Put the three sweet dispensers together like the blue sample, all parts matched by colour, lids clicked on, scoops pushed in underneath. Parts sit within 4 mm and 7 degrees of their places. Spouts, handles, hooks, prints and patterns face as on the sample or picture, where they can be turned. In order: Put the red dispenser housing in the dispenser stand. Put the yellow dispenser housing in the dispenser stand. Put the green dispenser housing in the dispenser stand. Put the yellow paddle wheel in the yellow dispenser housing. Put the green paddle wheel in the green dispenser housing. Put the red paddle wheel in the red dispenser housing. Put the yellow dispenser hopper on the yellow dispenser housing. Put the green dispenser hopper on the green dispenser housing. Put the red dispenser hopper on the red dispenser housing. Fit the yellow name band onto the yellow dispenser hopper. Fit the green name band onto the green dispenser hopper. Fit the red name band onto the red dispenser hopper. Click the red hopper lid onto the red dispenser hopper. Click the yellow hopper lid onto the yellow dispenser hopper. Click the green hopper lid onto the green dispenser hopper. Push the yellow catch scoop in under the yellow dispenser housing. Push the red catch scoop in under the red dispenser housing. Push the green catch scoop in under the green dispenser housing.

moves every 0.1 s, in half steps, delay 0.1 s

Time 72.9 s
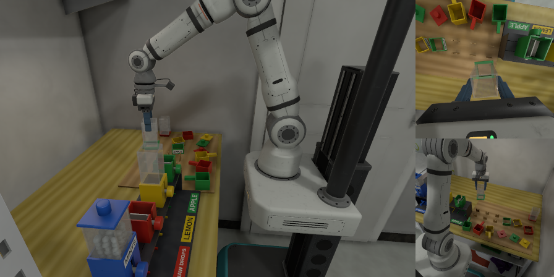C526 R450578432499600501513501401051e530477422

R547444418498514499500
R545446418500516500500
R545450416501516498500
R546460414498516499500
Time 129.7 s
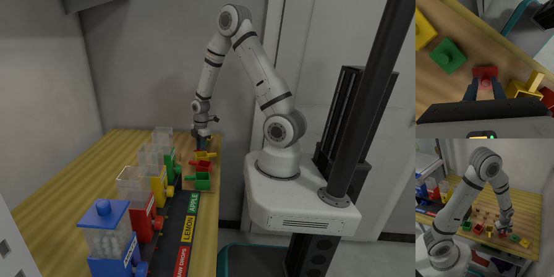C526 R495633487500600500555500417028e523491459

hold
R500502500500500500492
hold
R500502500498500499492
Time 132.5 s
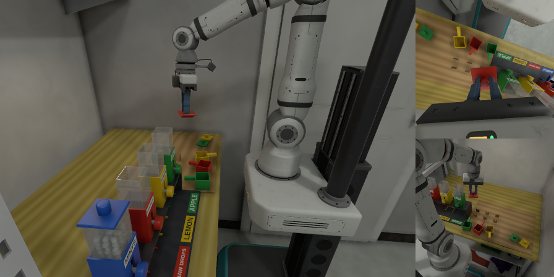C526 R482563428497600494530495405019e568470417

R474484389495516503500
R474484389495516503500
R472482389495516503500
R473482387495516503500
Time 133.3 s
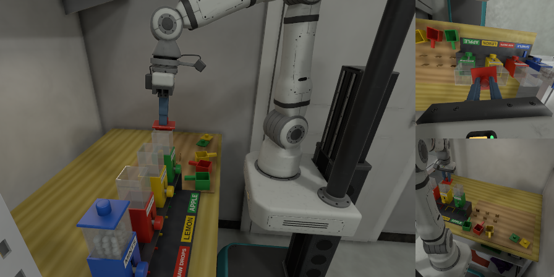C526 R472555381491599490508491401019e561470415

R471486386495516503500
R471492386494516505500
R473504391496514505500
R476518402497512503500
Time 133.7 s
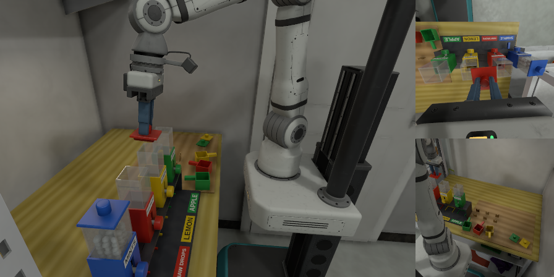C526 R466551358488599488497488401019e552472408

R482534431497510501500
R491540463497506501500
R497528489
R499510496
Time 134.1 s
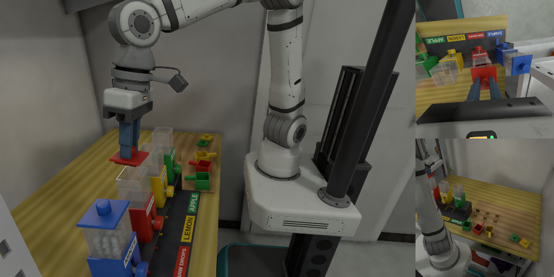C526 R462558343486598488490486401019e544474400

hold
hold
R501510503499496502500
R501520504499494502500
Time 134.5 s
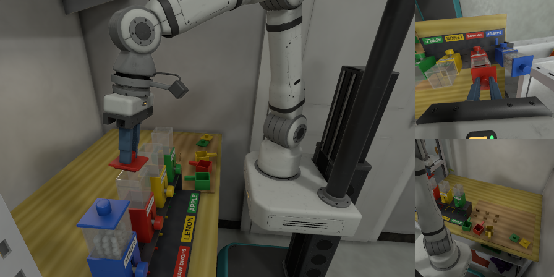C526 R462558342485598487490486401019e544474400

R499522502
R499516502500498500500
R503508503
R505504504501500498500
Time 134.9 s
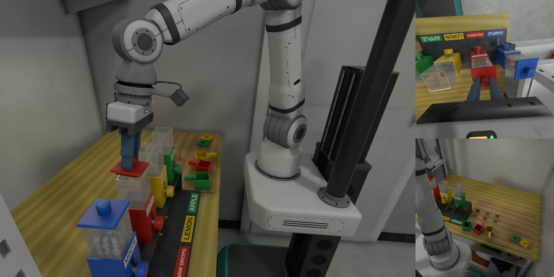C526 R462562343485598487494486401019e543474400

R504504501507500492500
R498510499514500483500
R495512496517500480500
R495512496516500482500
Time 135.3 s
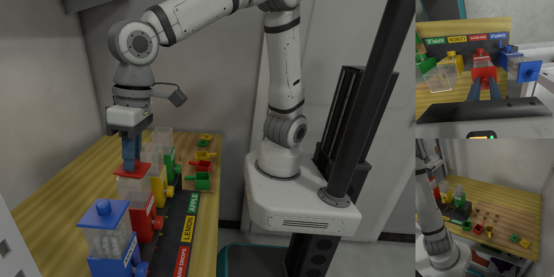C526 R463564343493600493493493401019e538477396

R499514497512500489500
R498524499
R498534499
R498544499
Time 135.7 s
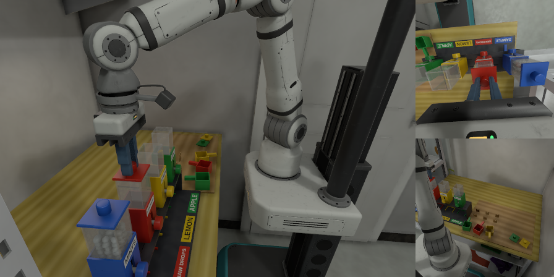C526 R462565343499600500492500400019e534478393

R498544499
hold
hold
R498528499
R496512499
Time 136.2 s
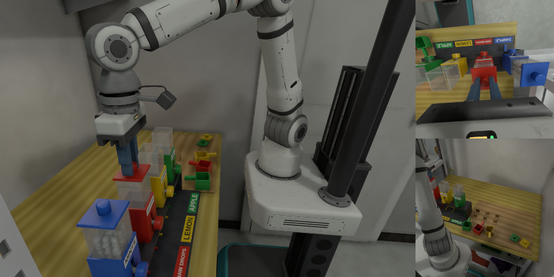C526 R462565343499600499492499400019e534478393

R498498499
R498488499
R500486500
hold
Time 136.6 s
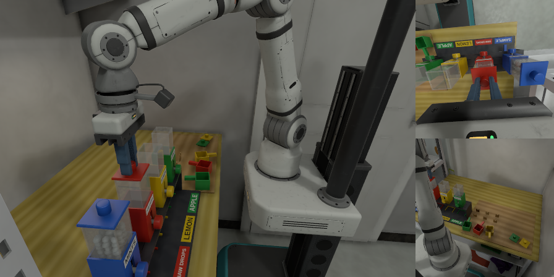C526 R462564343500600500492500400019e534479394

R500496500
hold
R500498500500500500490
R500506500
R500512500500500500515
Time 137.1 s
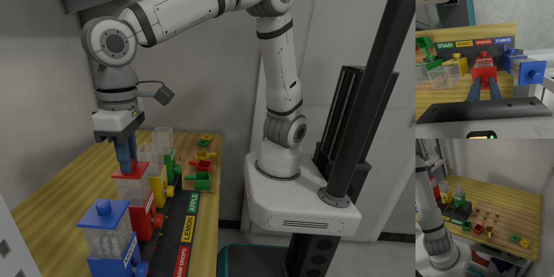C526 R462563343500600500492500400019e535478394

R500510500
R500504500
hold
hold
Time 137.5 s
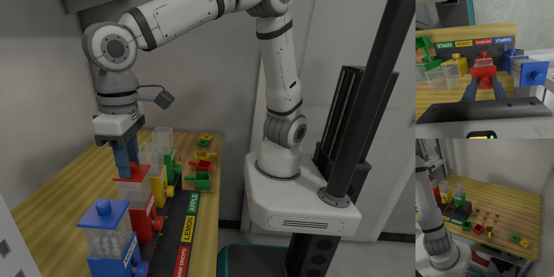C526 R462565343500600500492500400034e534479393

hold
R501472503
R501444509
R507420532500502500500
R512420554500504500500
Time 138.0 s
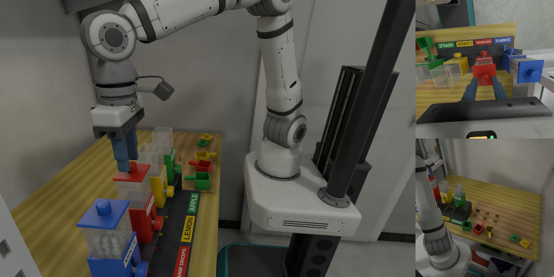C526 R462559343500600500492500400034e536478395

R518444581500506500500
R521478601500506500500
R522506610500506500500
R524522610500506500500
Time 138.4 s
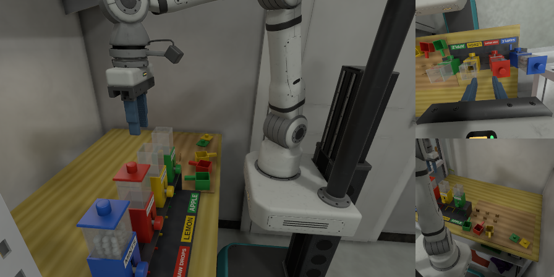C526 R466548359500600499489499401034e545473404

R525528608500506500500
R523528608503506499500
R523528608503506499500
R523528608502506501500
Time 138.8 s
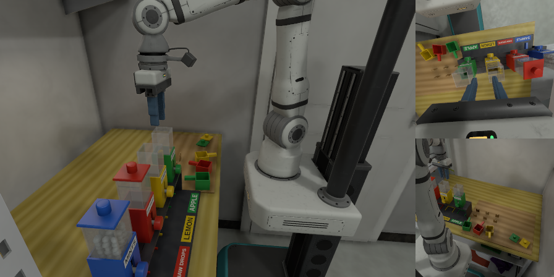C526 R471553382500600499484499401034e555471413

R524528610500508500500
R524528610500508500500
R522530610503506499500
R523528608503506499500
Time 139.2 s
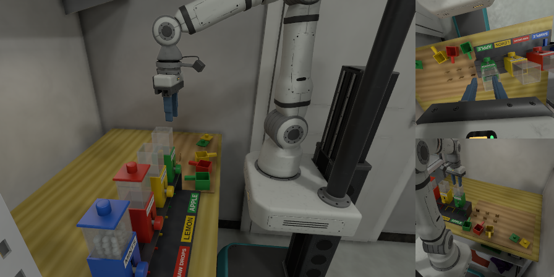C526 R476559405500600498479498402034e562470416

R523528608502506501500
R522528610502506501500
R522528610502506501500
R522530610503506499500
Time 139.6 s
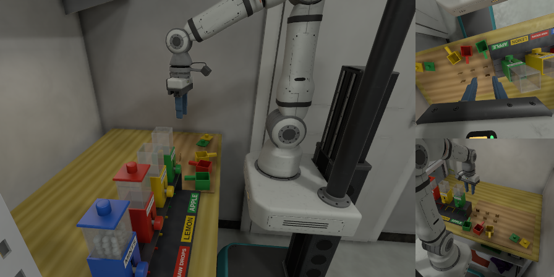C526 R481565428500600499475499403034e565470417

R522530610503506499500
R522530610502508501500
R522528612502508501500
R522528612500506500500
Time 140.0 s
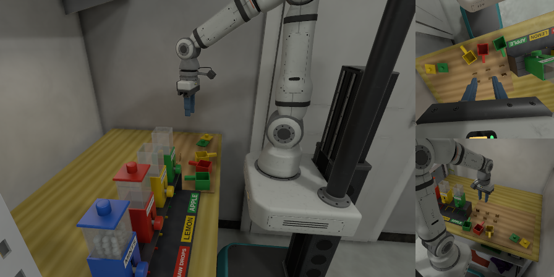C526 R486572451500600499470499405034e561470420

R520530611501506498500
R522530610503506499500
R522530612502506501500
R522528610502506501500
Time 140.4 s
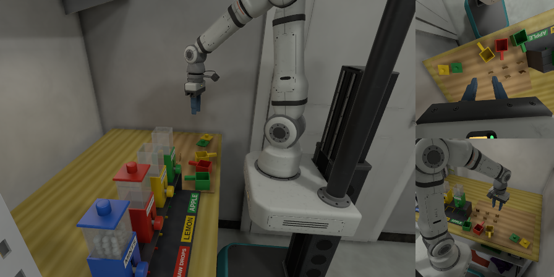C526 R491578474500600499466499406034e554471427

R522530612503506499500
R522530612503506499500
R522532612502508501500
R520534609502508501500
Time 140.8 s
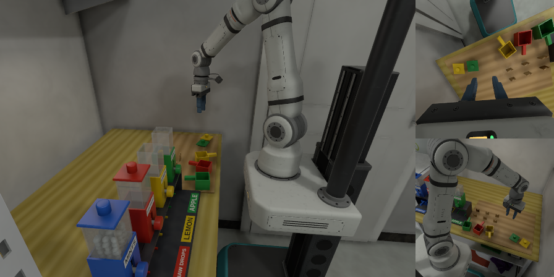C526 R496584497500600499461499408034e547475440

R520546605501506498500
R518560596501504498500
R513580579502504501500
R511594560502504501500
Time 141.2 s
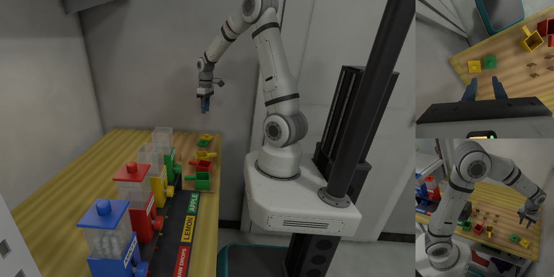C526 R500593519500600499457499410034e542481456

R506602535
R502604520
R500586506
R500560500
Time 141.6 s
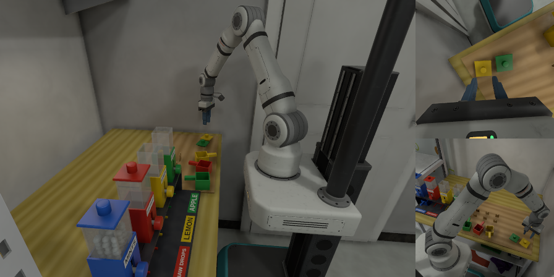C526 R502614528500600499456500410034e536491470

R500530500
hold
hold
hold
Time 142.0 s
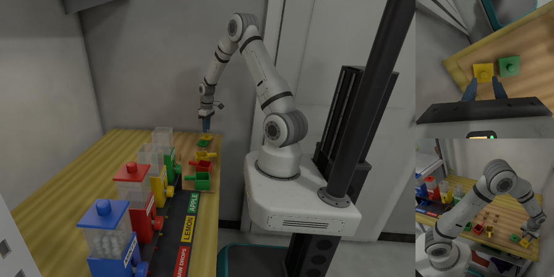C526 R502622528500600500456500410034e533495474

hold
R500514500500502500500
R502530501
R502538501500502500500
R502534501500502500500
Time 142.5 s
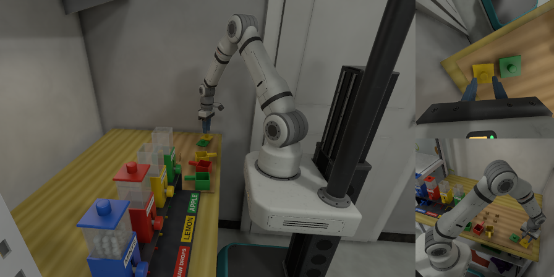C526 R502625528500600500455500411034e533497476

R500530500
R500526500500500500492
R500518500
hold
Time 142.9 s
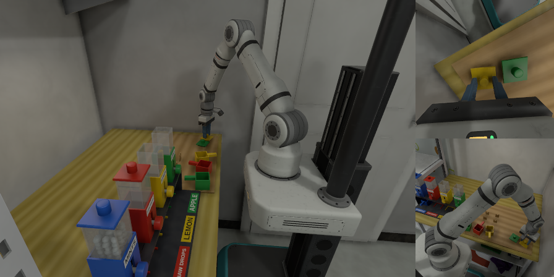C526 R502632528500600500454500411034e531500479

R501504498500500500492
hold
R500504500500500500492
hold
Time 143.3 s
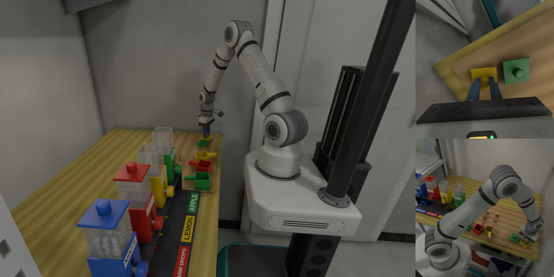C526 R502633528500600500454500411020e530501479

R500504500500500500492
hold
R501498498
R501476498
R498448493
R497420482
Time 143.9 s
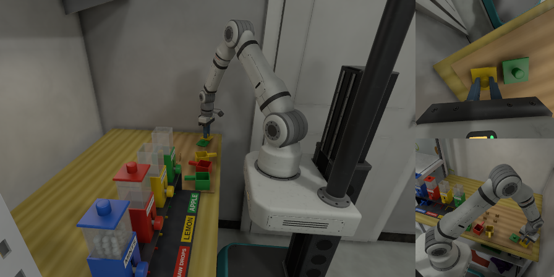C526 R502631528500600500454500411019e531500478

R493406470497498501500
R488406452497496501500
R484414436499496502500
R481428421499494502500
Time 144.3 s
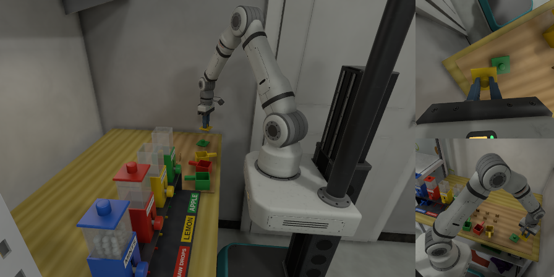C526 R501613522499600500455500411019e536489467

R478440409497494503500
R477450405497494503500
R476456402497494503500
R477456400497492503500
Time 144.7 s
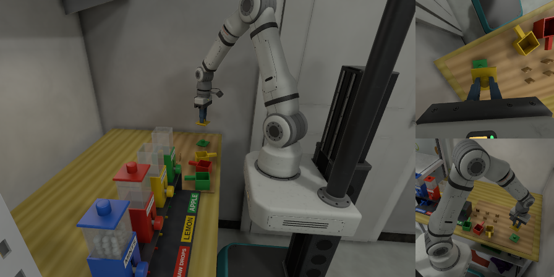C526 R496599501497600499459498409019e542478446

R477456400497492503500
R477456400497494503500
R476458402497494503500
R474458402497492503500
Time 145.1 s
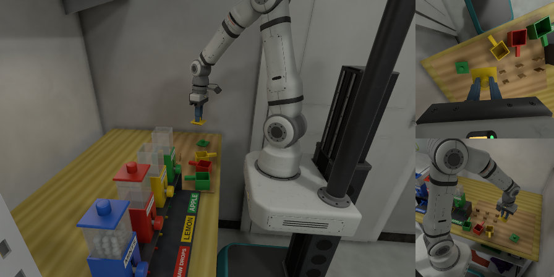C526 R491589480495600498464496407019e549473432

R475456400497492503500
R477456400497494503500
R477456400497494503500
R474456402497494503500
